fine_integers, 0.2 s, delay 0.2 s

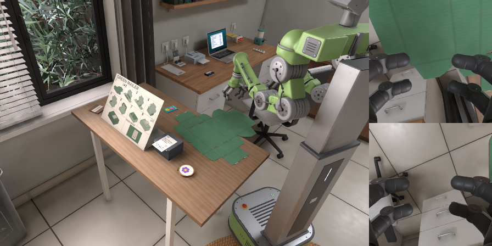R 451 -160 175, -1 0 -100, 0 100 0, 45, tips 18 -31 131, 18 31 131, -18 31 131, -18 -30 130. L 480 160 175, -1 -1 -100, -1 100 -1, 46, tips 18 31 131, 18 -31 130, -18 -31 130, -18 31 131. Base. Camera -557 1030 953, 71 -37 -60, -42 -91 7
45070,-16043,17480,11,-31345,41,4529,1842,-3063,13100,1842,3065,13074,-1842,3066,13074,-1842,-3049,13030,48046,15961,17466,142,-31278,93,4597,1843,3086,13056,1842,-3112,13046,-1842,-3112,13046,-1842,3100,13058,0,0,0

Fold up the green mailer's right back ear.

45349,-16099,17675,15,-31399,9,4513,1842,-3057,13101,1842,3095,13083,-1842,3095,13083,-1842,-3069,13112,48333,15887,17677,150,-31328,80,4560,1843,3154,13127,1842,-3086,13102,-1842,-3086,13102,-1842,3080,13109,-660,428,116
